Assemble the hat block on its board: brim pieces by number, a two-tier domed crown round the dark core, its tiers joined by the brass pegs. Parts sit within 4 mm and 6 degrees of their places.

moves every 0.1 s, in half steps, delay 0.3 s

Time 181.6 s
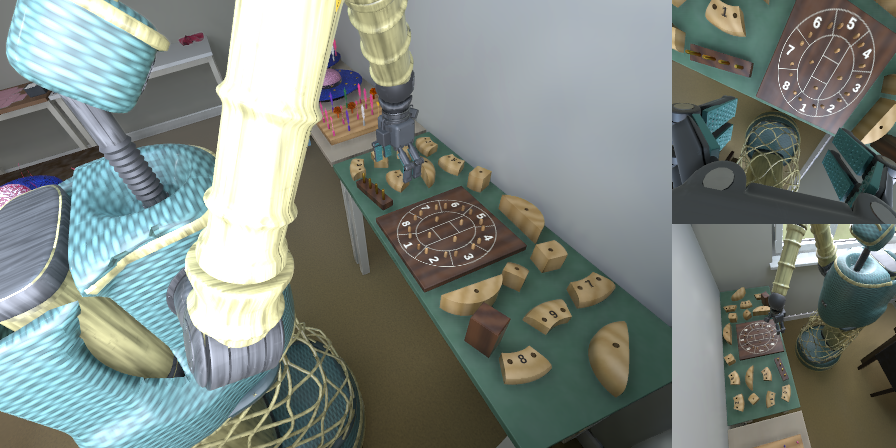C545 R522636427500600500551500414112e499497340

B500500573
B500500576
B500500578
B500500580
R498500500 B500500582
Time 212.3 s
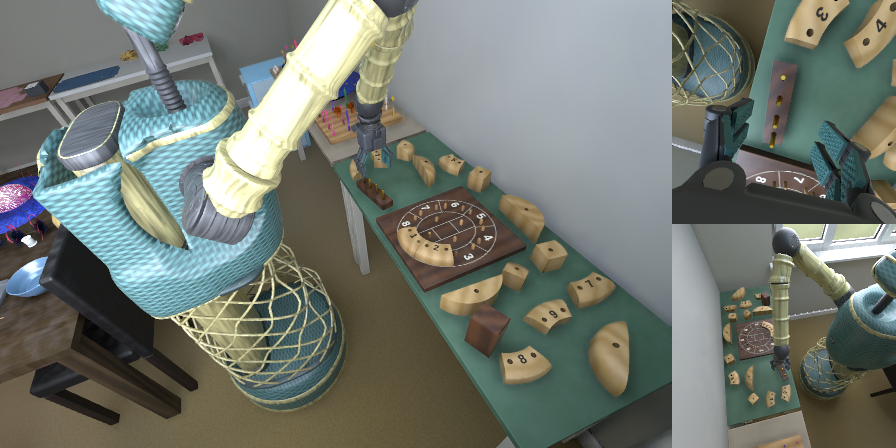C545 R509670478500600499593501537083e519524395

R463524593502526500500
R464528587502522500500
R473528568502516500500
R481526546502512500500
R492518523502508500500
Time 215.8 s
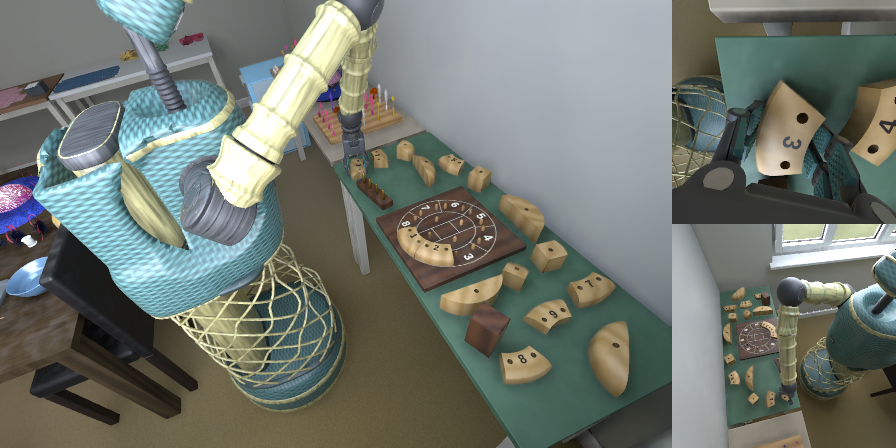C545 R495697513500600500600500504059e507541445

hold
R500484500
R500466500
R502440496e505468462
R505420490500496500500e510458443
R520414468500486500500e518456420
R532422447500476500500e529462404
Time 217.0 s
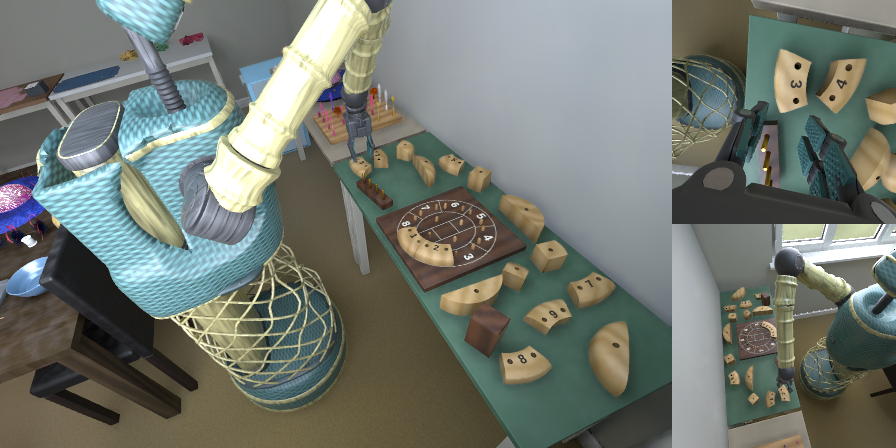C545 R503672500500600501597499524050e513528420

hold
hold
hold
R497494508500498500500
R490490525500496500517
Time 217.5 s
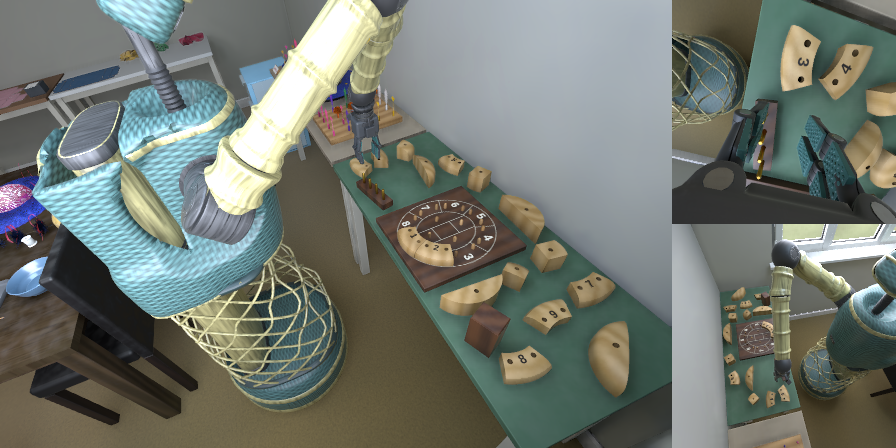C545 R506669494500600500594500534050e517527409

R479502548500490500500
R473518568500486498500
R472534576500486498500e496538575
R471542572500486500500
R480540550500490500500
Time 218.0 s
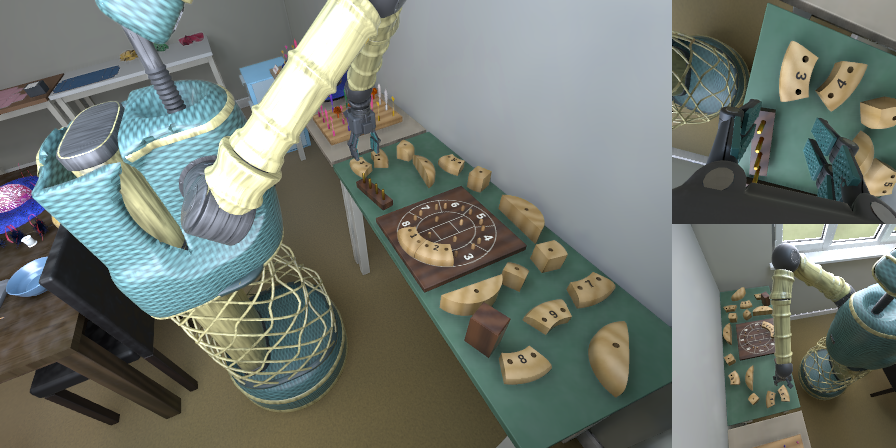C545 R503669501500600500592500539067e516529413

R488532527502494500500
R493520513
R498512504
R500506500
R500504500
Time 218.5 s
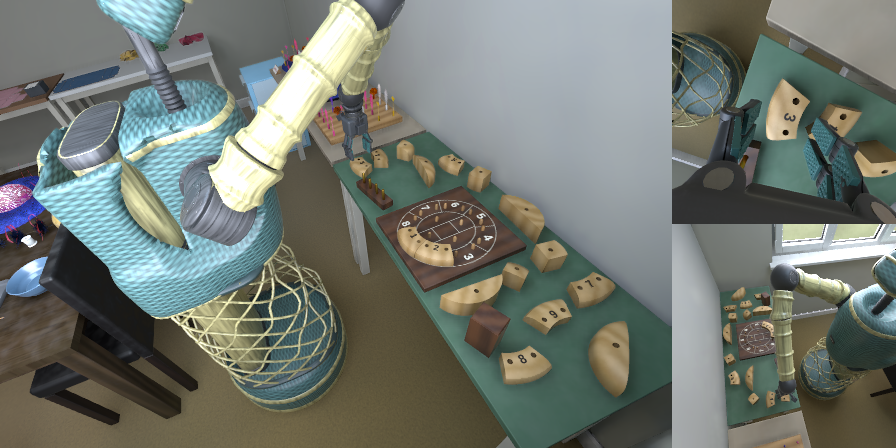C545 R498679515500600500588500547067e515538430

hold
hold
hold
R500510500
R500522498
R502538498500498500500
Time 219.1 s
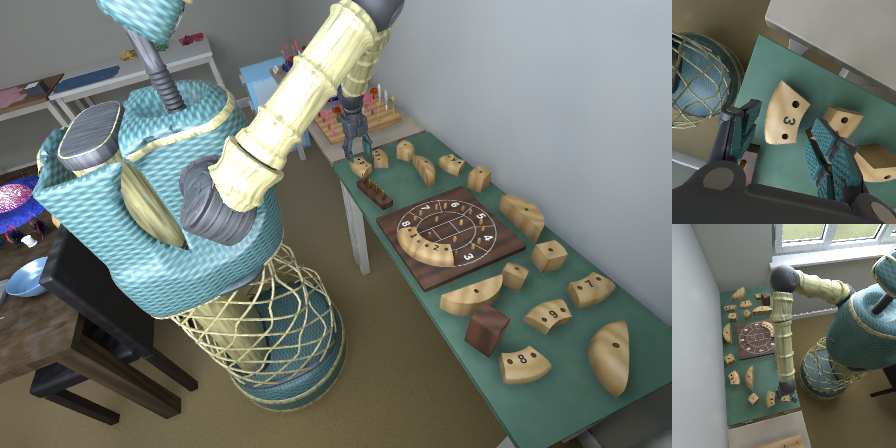C545 R498681516500600500588500547067e515539432

R502550498e509530519
R500552498
R500548500
R500534500
R498522500
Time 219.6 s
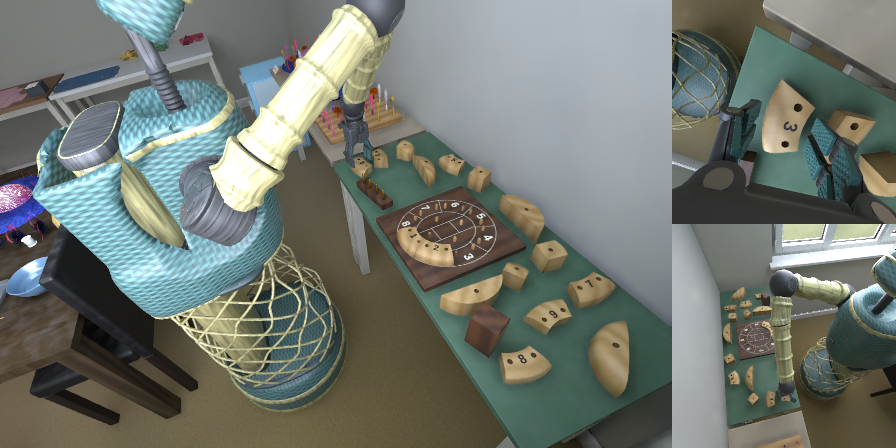C545 R498688515500600500588500548067e516544435

R500510498
hold
R500500500
R500500500500500500483
hold
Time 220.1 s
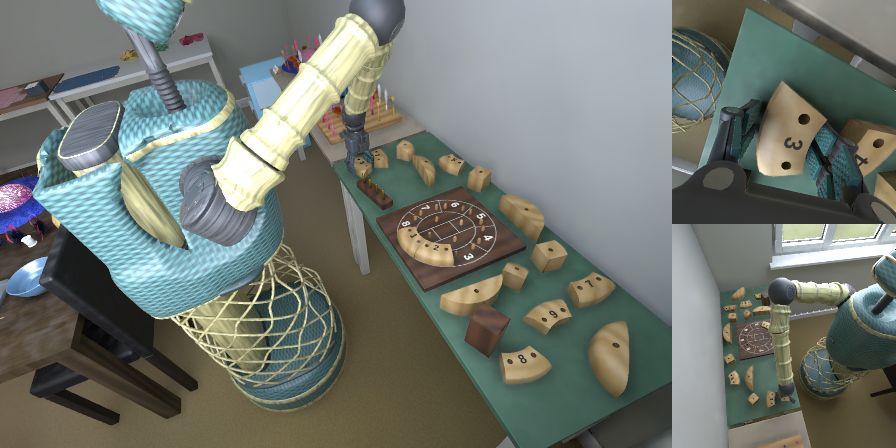C545 R498697515500600500588500548067e516548439

hold
hold
hold
hold
R498484500
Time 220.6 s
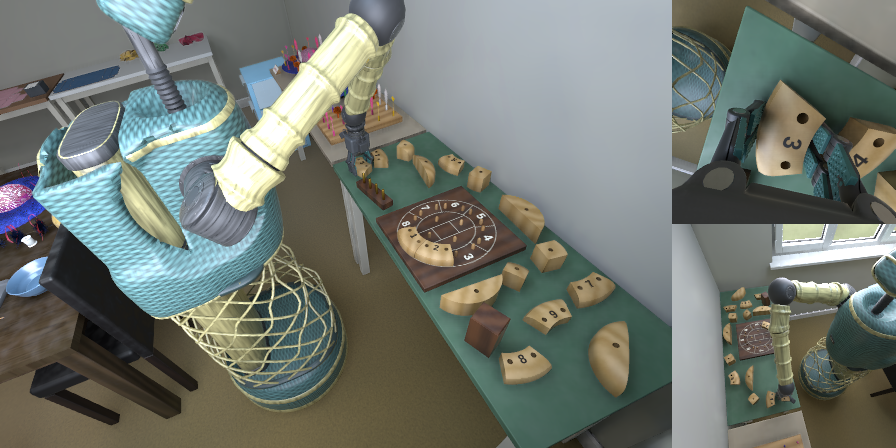C545 R498697515500600500588500548059e516548439

R500464498
R507438489500496500500e507468457
R514420475500492500500e513460435
R529420452500484500500e522458412
R539432429498476500500
R548448416498472500500
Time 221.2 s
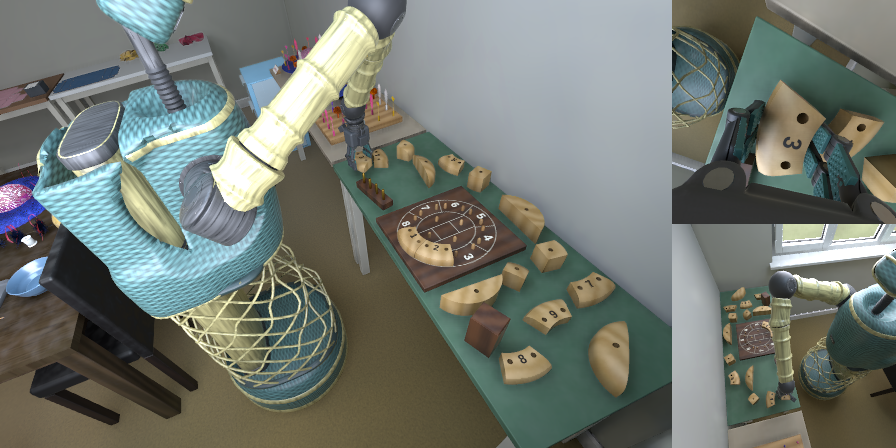C545 R499687514500600501587499550059e517544435

R551462410498470500500e534486387
R553470406498470500500e533496383
R553478406500470500500e530500385
R553484404500468500500e524504388
R555488404498468500500e520508388
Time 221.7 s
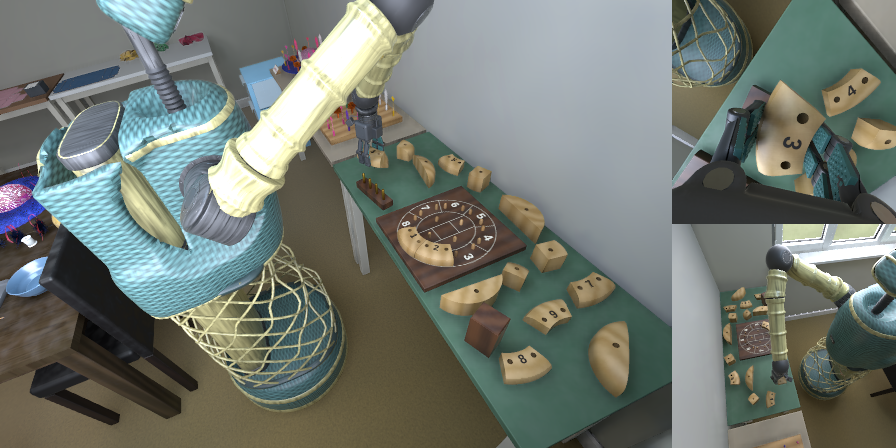C545 R511672493500600500572500569059e524535407

R555492404498468500500e516514389
R555494404498468498500e512516389
R555498402498468498500e506518389
R553500404498468500500e502522390
R555502404498470500500e498526390
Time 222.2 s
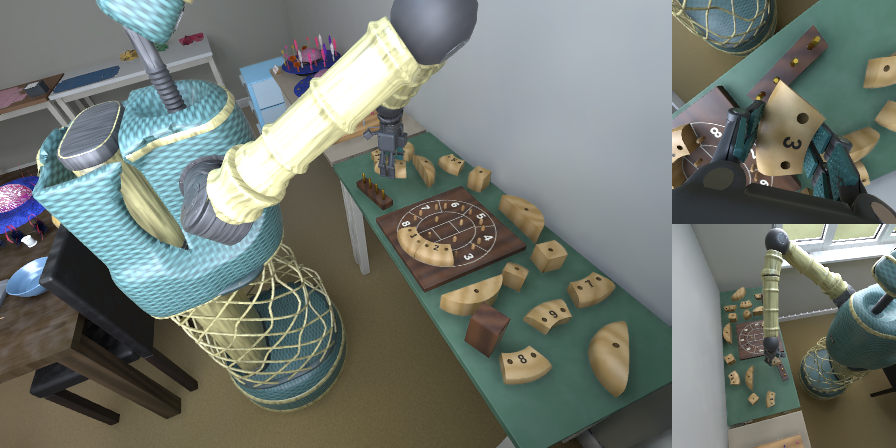C545 R526668466500600501547499588059e530536374

R555504404498470498500e492526394
R553506404498468498500e488528397
R553508404498468498500e484532399
R555510404498468500500
R555512404498468500500
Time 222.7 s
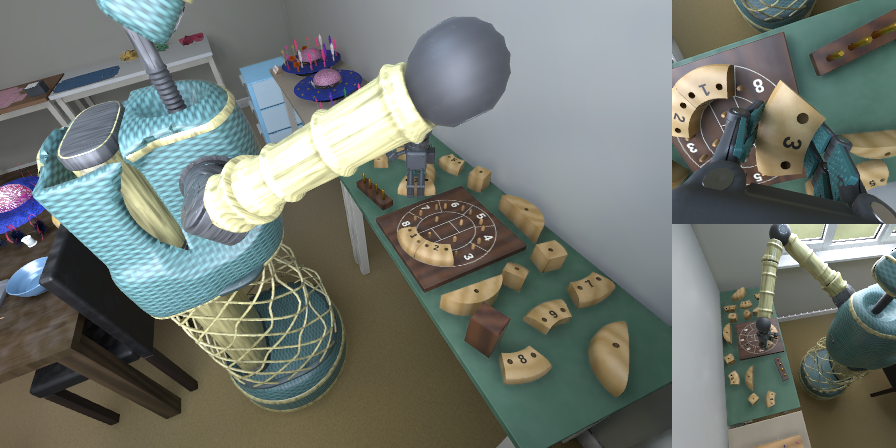C545 R541669439500600500519500598059e531543343

R553516404498468498500e477540411
R553518406500470498500
R553524406500470500500
R549526410498470500500
R541528429498478498500e485534455
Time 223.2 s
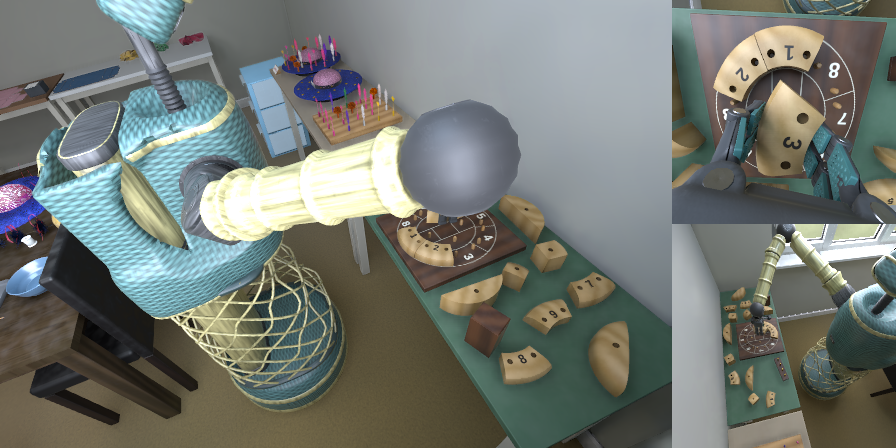C545 R555672413500600500488500599059e525553316

R529526452498484498500e492528469
R516520473
R507512489498496500500
R502506500
hold
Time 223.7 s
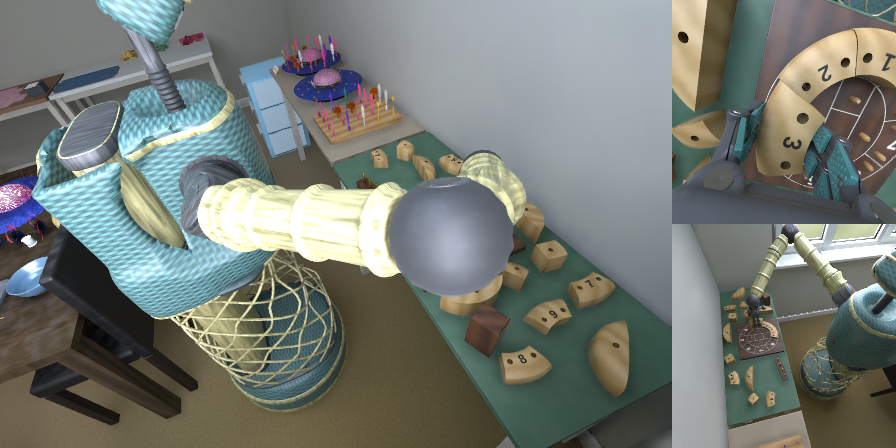C545 R566680393500600500467499594059e520563299

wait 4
R498498502
hold
hold
hold
R498508502
R496516502500502500500
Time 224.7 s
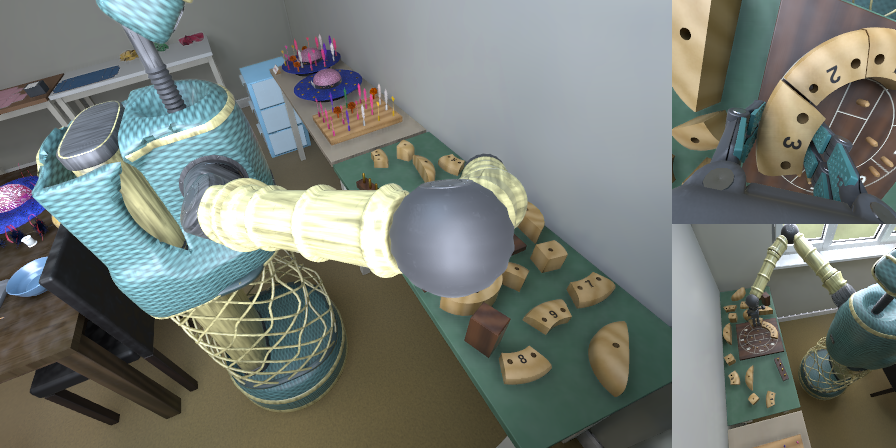C545 R567681393500600500466500594059e521564300

R496522500
R496524500
R496524500
R498524500
R498522500e506516500
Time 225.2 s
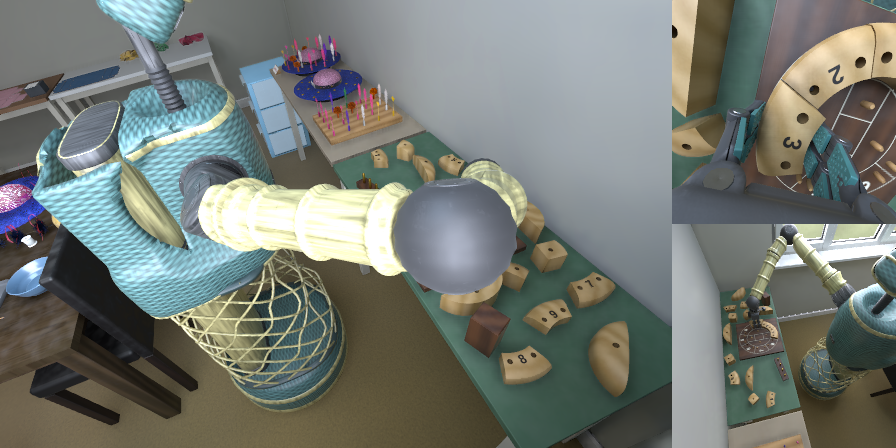C545 R566685393499600500466500594059e522565301

R498522500e506516500
R498524500
R498522500
R498516500
hold
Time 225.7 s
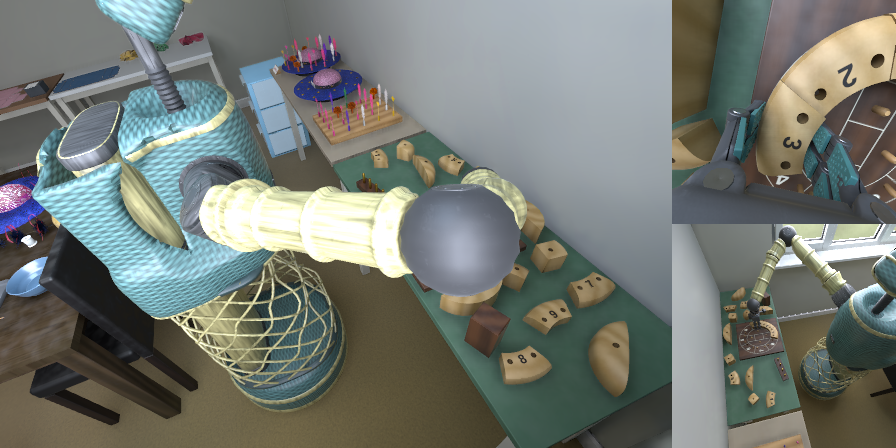C545 R566690393499600500466500594059e524568302

hold
R498506500500500502513
R498502500
R498500500
hold
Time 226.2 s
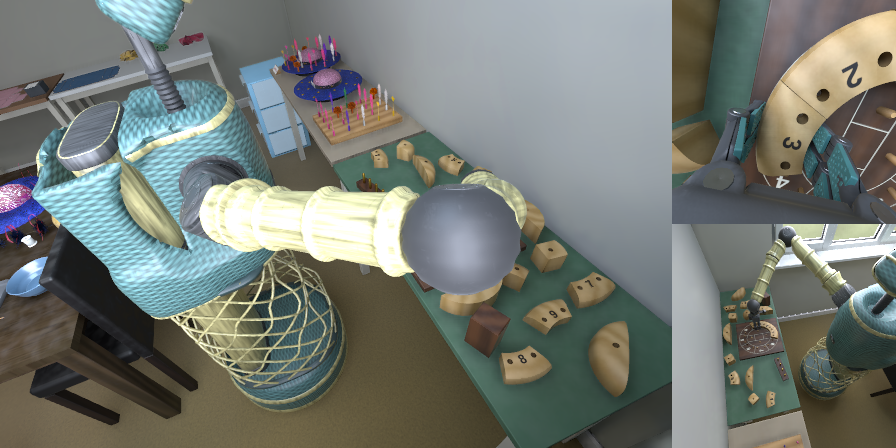C545 R566692393500600500466500594059e524568302

R500496502
hold
hold
hold
hold
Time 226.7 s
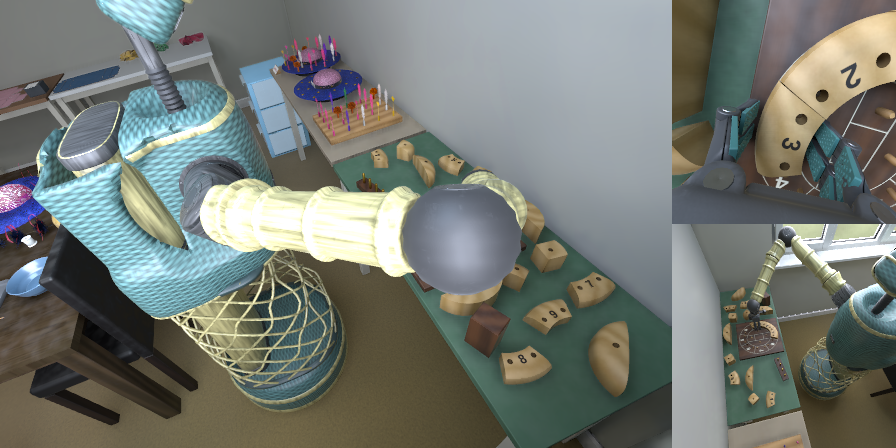C545 R566692393499600500466500594072e524568302

R498484500
R498464500
R498434502500502498500e477478482
R495414512500506500512e475470484
R483420545500516500500e493458517
R472440580500528498500e514450553
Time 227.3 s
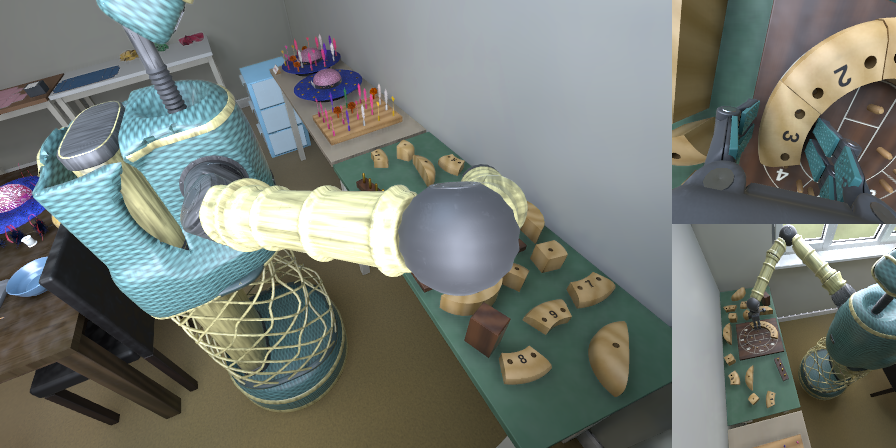C545 R566686393499600500467500594072e523567301

R467462599500536500500e528452580
R464474605500540500500e531452590
R462484605500540500500e533462596
R462490607502540502500
R462494607502540502500
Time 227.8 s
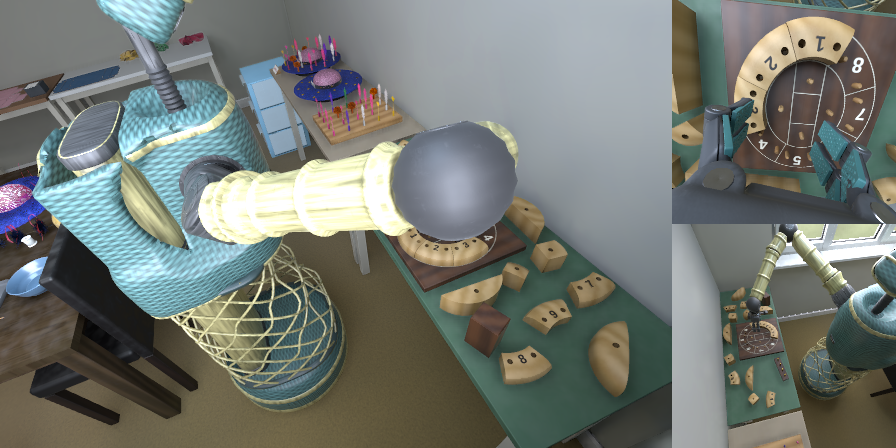C545 R560670411500600500490500599084e523555309

R462494607502540500500e522466609
R462498607500540500500e520474609
R462500607502540502500e514478611
R464502607502540500500e508478612
R462502607502540500500e504482612
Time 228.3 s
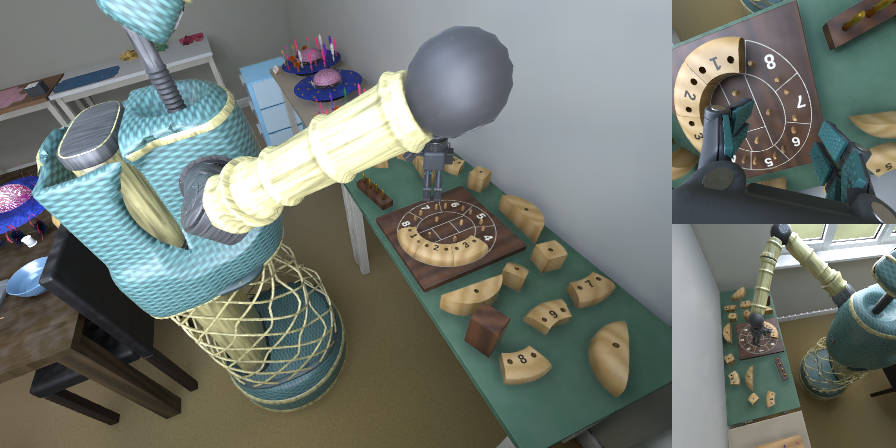C545 R549667440500600499529500596084e530544338

R462506605502542500500e500486612
R464508605502540500500e494488613
R462508605502540500500e490492613
R462508605502540500500
R464510605502540500500
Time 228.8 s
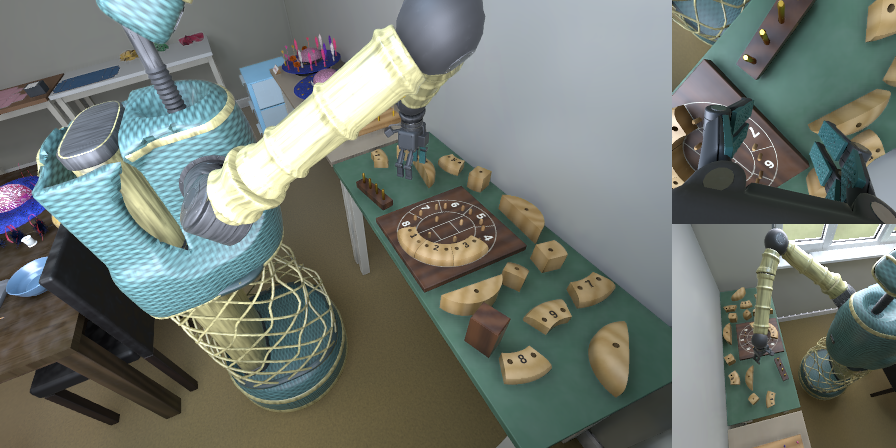C545 R539668469500600499563500577084e532539371

R462512605502540500500
R462516605502540500500e476510606
R464518603500540500500
R465524599500538502500
R465526597502536500500
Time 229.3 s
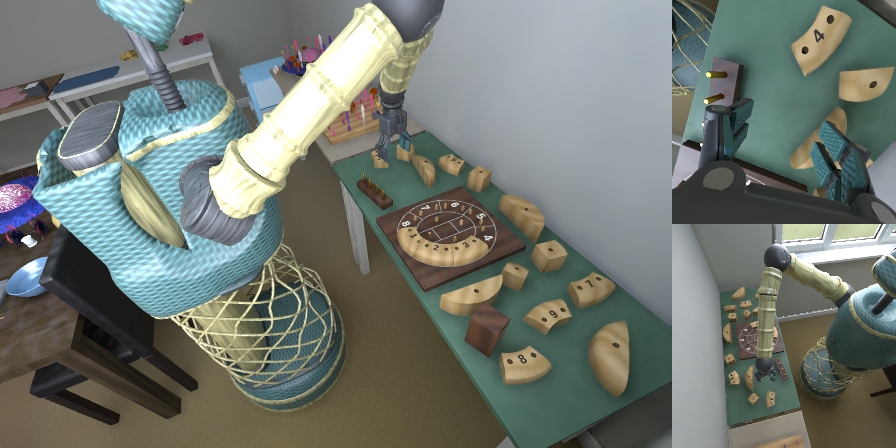C545 R529671498500600500588500547084e527537403

R472526578502530500500
R480526556502522500500e484522555
R490522531502512500500e494518531
R497514512502504500500e499510514
R498506502e500504502
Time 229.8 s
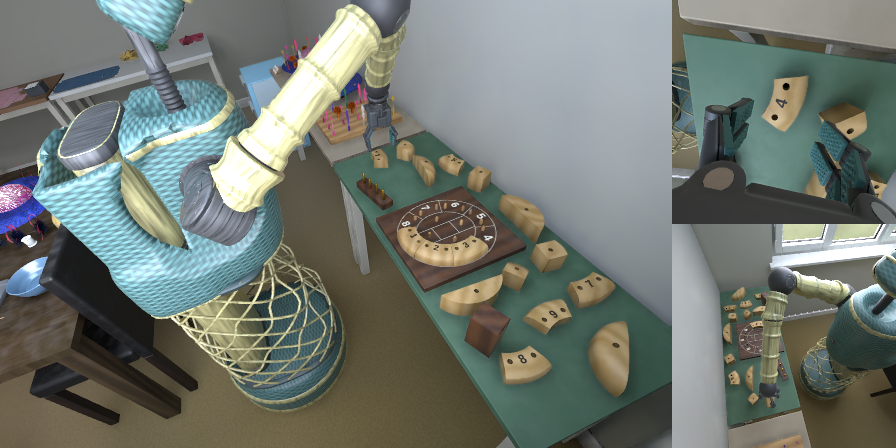C545 R520678523500600499599500516084e518542431

hold
R500502498500500500500
hold
hold
hold
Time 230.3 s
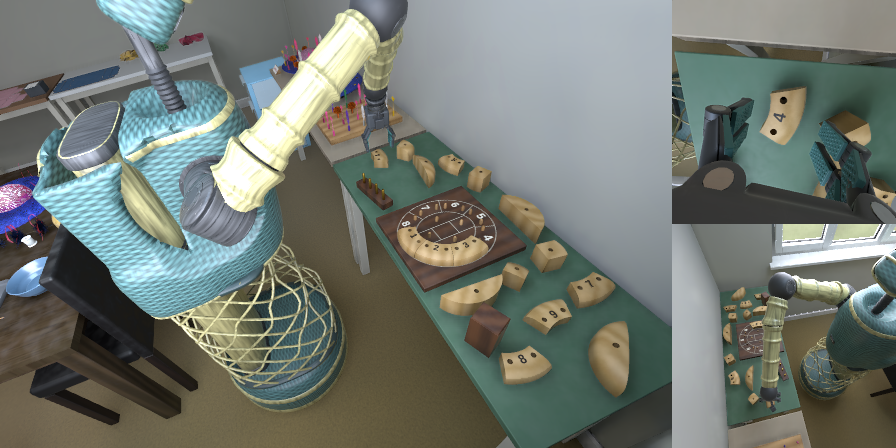C545 R519681526500600500599500512084e517545435

hold
hold
R500500498
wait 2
R500500500
hold
R500502500
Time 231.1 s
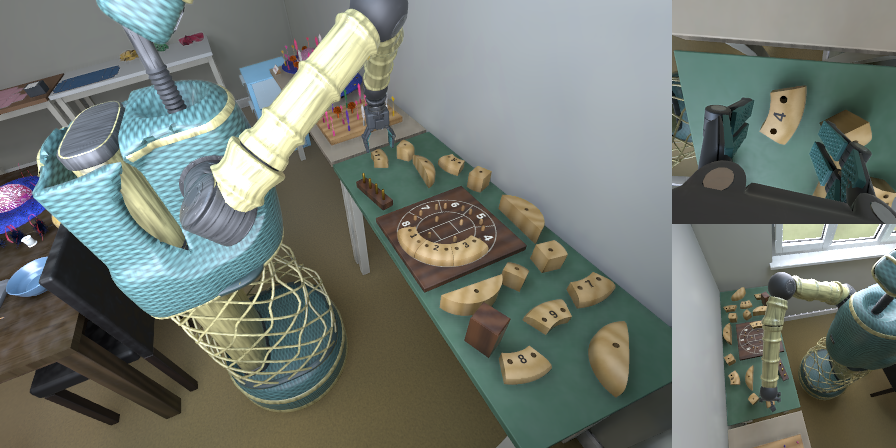C545 R519681526500600500599500512084e517545435

R500510500
R500520500
R500536502
R500548502
R500550502
R500542500
R500532500
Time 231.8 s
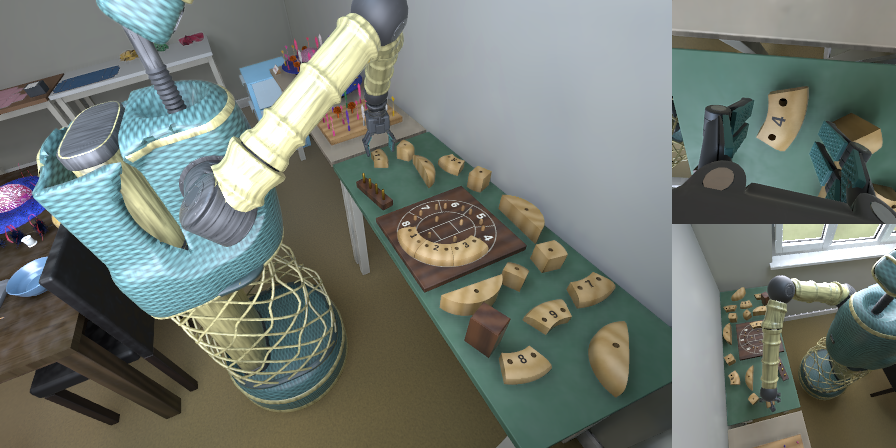C545 R519687526500600500599500512084e518548437

R500520500e506516506
R500510500
hold
hold
R500500500500502500467
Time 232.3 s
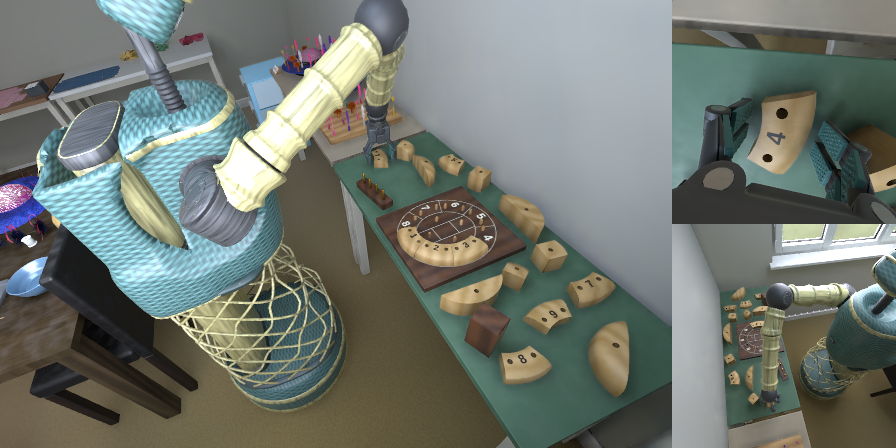C545 R519697526500600500599500512084e519554441

R500500500
R500500500500500500500
hold
hold
hold
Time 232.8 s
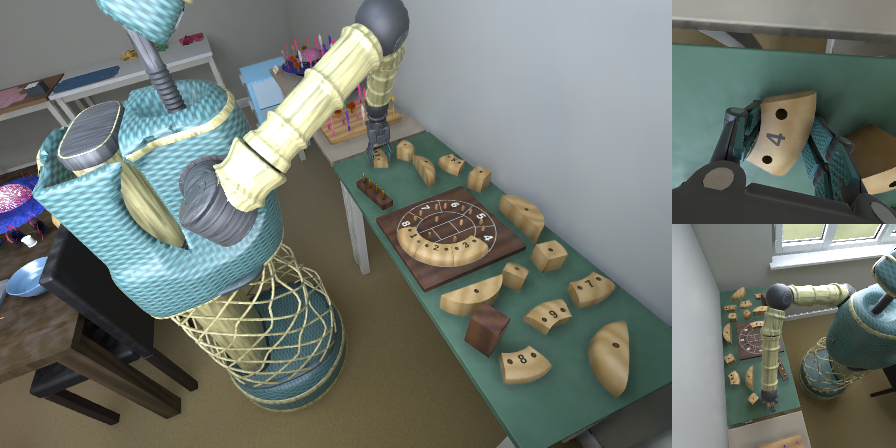C545 R519697526500600500599500511060e519554441

R500484500
R500466500
R500438498
R503416492
R517418465500504500500e504448442
R535434435500510500500e512452423
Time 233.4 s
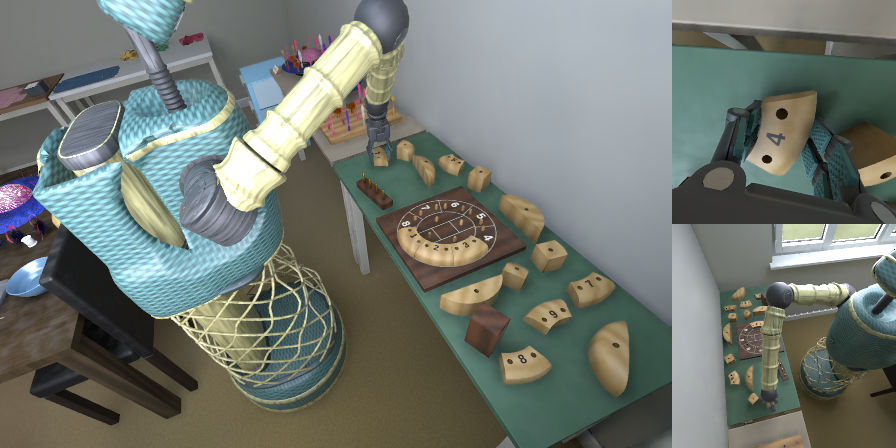C545 R519695526500600500599500512059e518552440

R546454418500512502500e516458419
R549470410500514502500e516464419
R549480408498514500500e514470421
R551484406498514500500e512476423
R551488404498514500500e510478423
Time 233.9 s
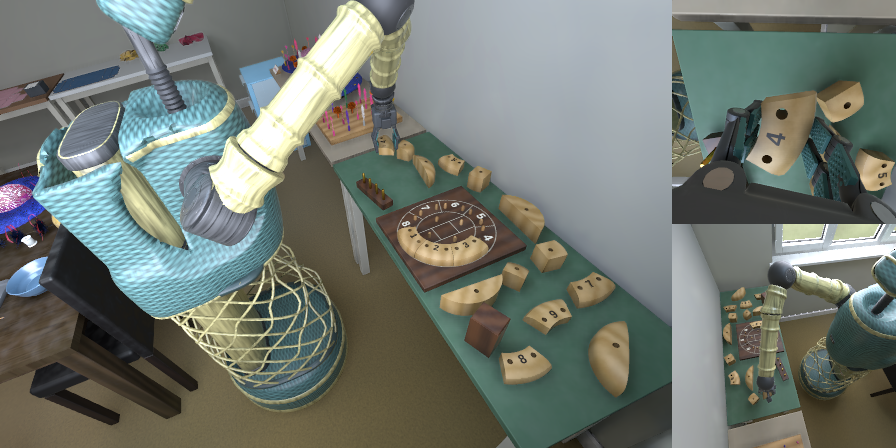C545 R526675513500600501600500506059e519538423

R551490404498514500500e510482423
R551494404498514500500e510486425
R551496406500514500500e508488425
R553496406500514498500e506490425
R551498406498514498500e505494427
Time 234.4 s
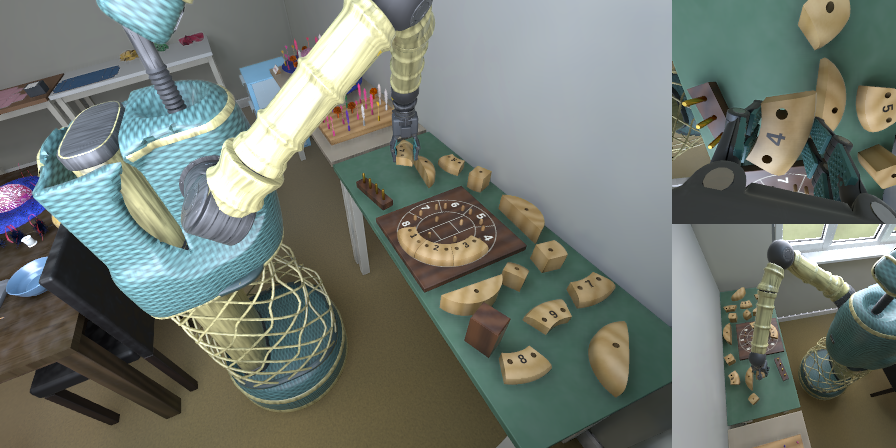C545 R540671487500600500600500492059e523531401

R551502406498514500500
R551502404498514500500
R551502404500514500500
R551504406500514500500e503506430
R551508406498514498500e503510432
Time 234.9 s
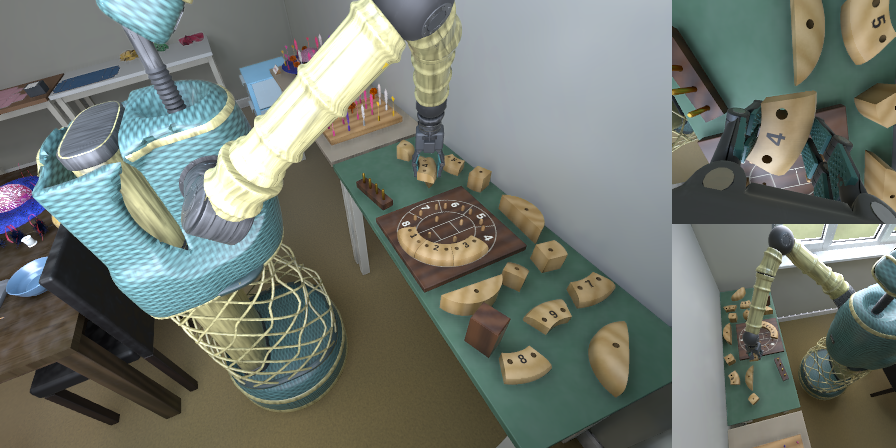C545 R553670464500600500598500480059e525529380

R551510406498514498500
R551512406498514500500
R551512406498514500500
R549518408500514498500e502518440
R546522414500512498500e504524444
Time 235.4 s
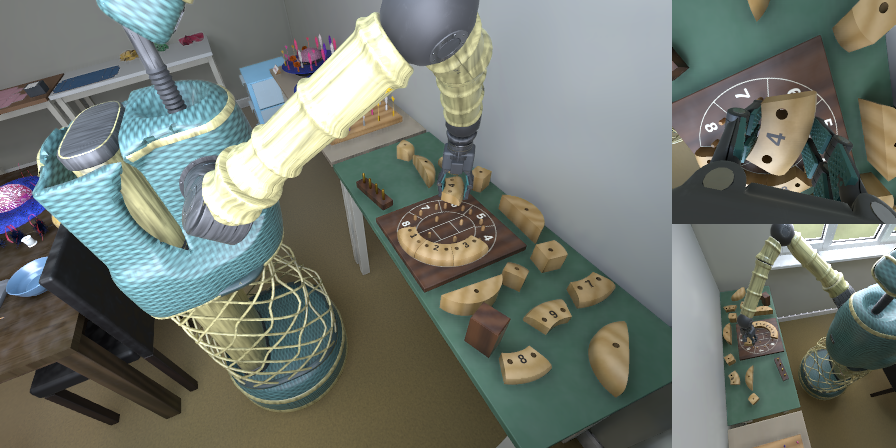C545 R569672434500600500594500466059e526531359

R535524431498508500500
R527522454498506500500
R514518477
R503512492500502498500
R500506498
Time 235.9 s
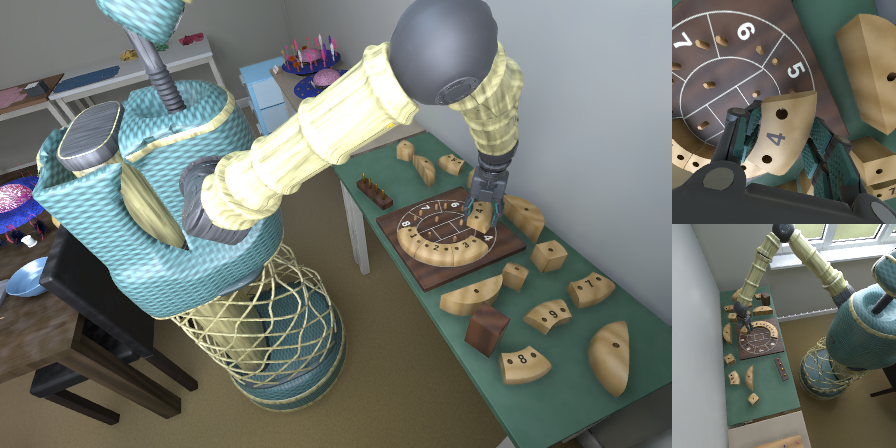C545 R581678411499600500589501455059e527537344

hold
hold
hold
hold
hold
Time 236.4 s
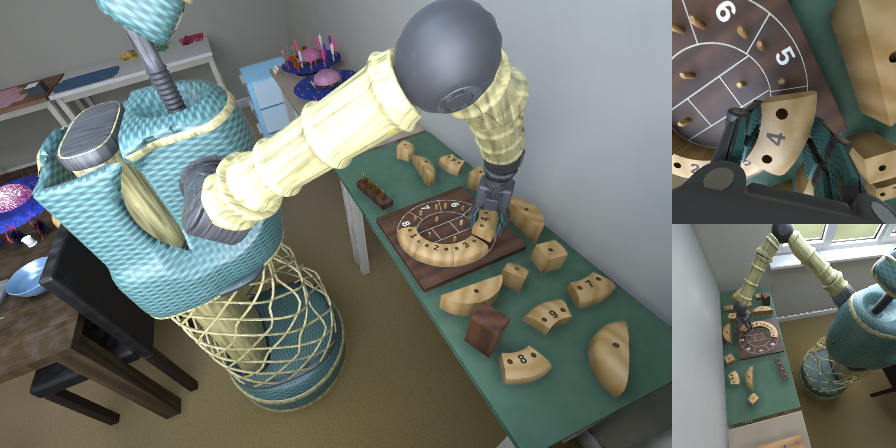C545 R583681407500600500588500453059e528538343

hold
R498498504
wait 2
R500500500
hold
R502506502
R504514504
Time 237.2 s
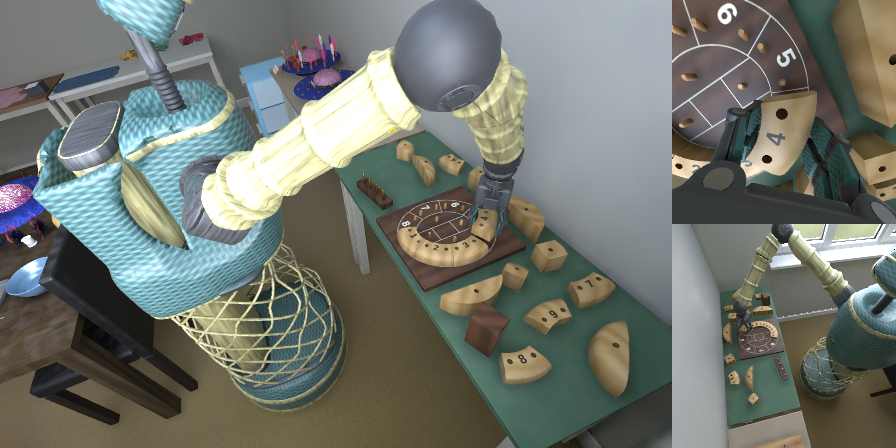C545 R583681408500600500588500453059e528538344

R502522502
R500526500
R498524498
R498522500
R500522502e512518501
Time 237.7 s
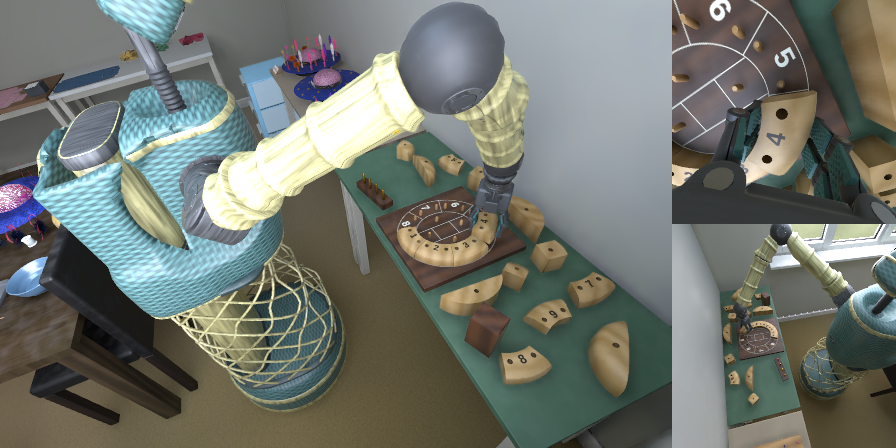C545 R584685408500600500588500453059e529540345

R498526502e512520501
R498526502
R498524502
hold
R498514502
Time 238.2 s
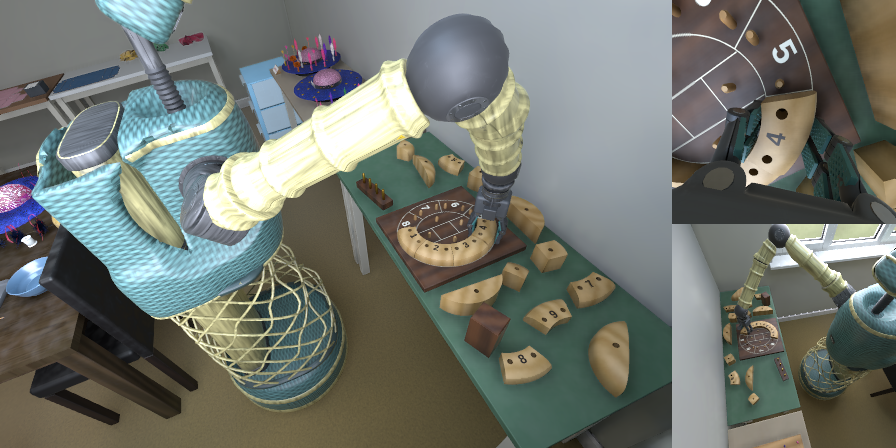C545 R584691407500600500588500453059e532543346

hold
hold
R498506502
R498502502500500502516
R498500502
hold
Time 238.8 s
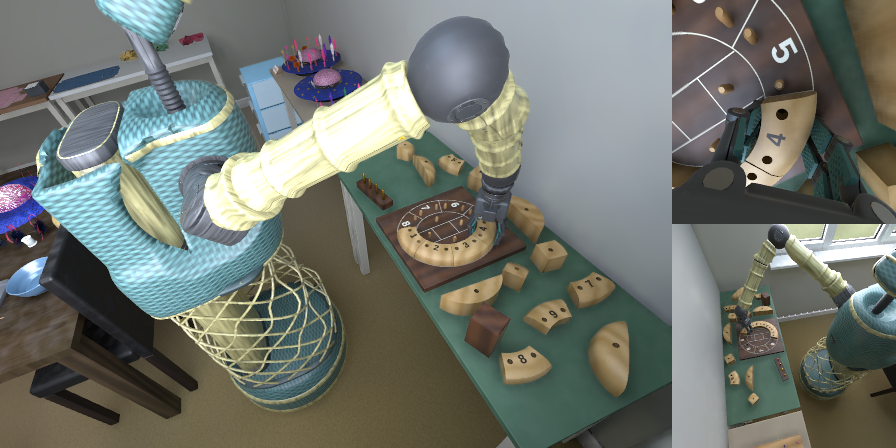C545 R584692407501600500588500453059e532544347

hold
hold
hold
hold
hold
R500486502
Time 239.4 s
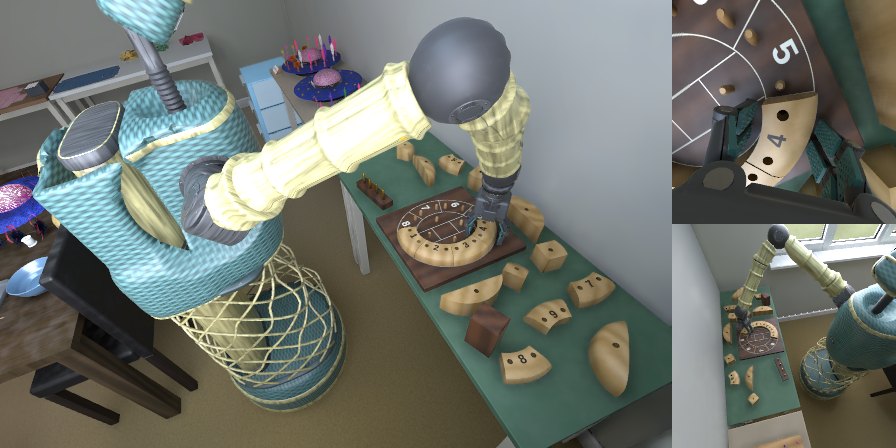C545 R584692408500600500588500453075e533545347

R500468502
R498440502
R496422506500504500505
R497426538500524500500e475456518
R495442573498548500500e487458563
R495464595498560500500
